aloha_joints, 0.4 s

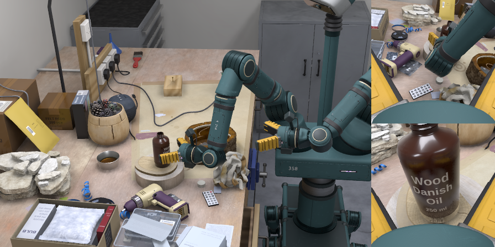R joints 11 30 -28 120 -99 82 -23, 330 -591 1034, -38 -92 -13, -93 38 1, 87. L joints -26 40 7 97 83 56 53, 472 -250 1201, -18 -98 -9, -98 18 0, 87. Torso joints 98. Camera 1993 -215 2120, -85 -16 -50, -16 99 -4
[-0.453, 0.702, 0.117, 1.691, 1.445, 0.977, 0.919, 1.00, 0.184, 0.516, -0.489, 2.094, -1.735, 1.423, -0.400, 1.00, 0.098]

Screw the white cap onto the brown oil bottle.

[-0.453, 0.702, 0.117, 1.690, 1.445, 0.977, 0.919, 1.00, 0.125, 0.346, -0.407, 2.151, -1.591, 1.307, -0.586, 1.00, 0.098]
